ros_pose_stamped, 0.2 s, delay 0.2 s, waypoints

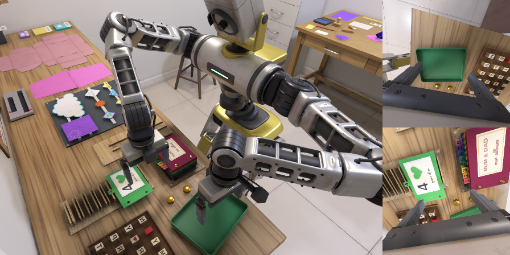R 425 35 93, -1 1 -100, -100 7 1, 110. L 359 269 128, 0 0 -100, 100 -6 0, 110. Base. Camera 625 476 697, -47 -56 -68, -77 64 0
right_pose: {position: {x: 0.4251, y: 0.0345, z: 0.0930}, orientation: {x: -0.682, y: 0.732, z: 0.006, w: 0.002}}
right_gripper: {position: 0.1098}
left_pose: {position: {x: 0.3594, y: 0.2688, z: 0.1276}, orientation: {x: -0.729, y: -0.685, z: 0.000, w: 0.000}}
left_gripper: {position: 0.1100}
base: {forward: 0.0000, left: 0.0000, turn_left: 0.000}

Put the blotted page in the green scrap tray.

right_pose: {position: {x: 0.3394, y: 0.0410, z: 0.0930}, orientation: {x: -0.682, y: 0.731, z: 0.002, w: 0.001}}
right_gripper: {position: 0.1090}
left_pose: {position: {x: 0.3596, y: 0.2687, z: 0.1285}, orientation: {x: -0.730, y: -0.684, z: 0.000, w: 0.002}}
